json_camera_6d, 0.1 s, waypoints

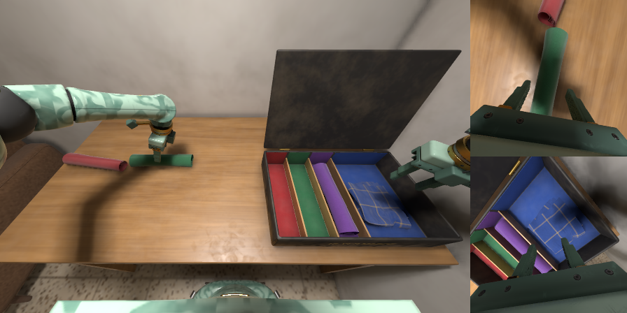R 461 64 417, 0 50 86, 86 43 -26, 49. L -292 -20 617, -35 60 72, 1 -77 64, 70. Base. Head 0 50. Camera 529, 0 -64 -77
{"right": {"position": [0.461, 0.064, 0.417], "rotation": [0.505, -0.746, 0.434, 0.863, 0.435, -0.258], "gripper": 0.049}, "left": {"position": [-0.292, -0.020, 0.617], "rotation": [-0.935, -0.234, -0.266, 0.010, -0.768, 0.641], "gripper": 0.070}, "base": [0.000, 0.000, 0.000], "head": [-0.001, 0.872]}

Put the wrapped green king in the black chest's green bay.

{"right": {"position": [0.461, 0.064, 0.417], "rotation": [0.501, -0.747, 0.437, 0.866, 0.430, -0.257], "gripper": 0.049}, "left": {"position": [-0.297, -0.014, 0.625], "rotation": [-0.935, -0.237, -0.264, 0.013, -0.766, 0.642], "gripper": 0.070}, "base": [0.000, 0.000, 0.000], "head": [-0.004, 0.872]}
